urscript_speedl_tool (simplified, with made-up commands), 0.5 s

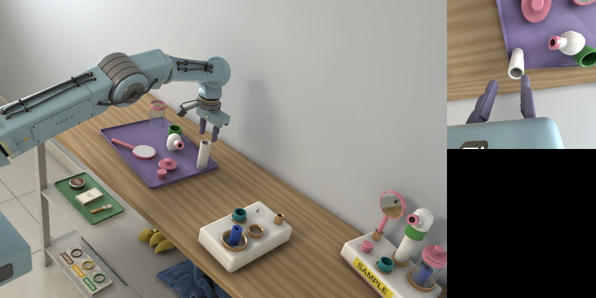R 55 683 1159, 1 100 0, -73 0 68, 41. Base. Camera 818, 9 53 84, 99 -17 0

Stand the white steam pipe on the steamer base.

speedl(in_tool([-0.010, 0.014, 0.022, 0.00, 0.00, 0.00]), a=5)
rq_move(110)
set_base([0.000, 0.000, 0.000])
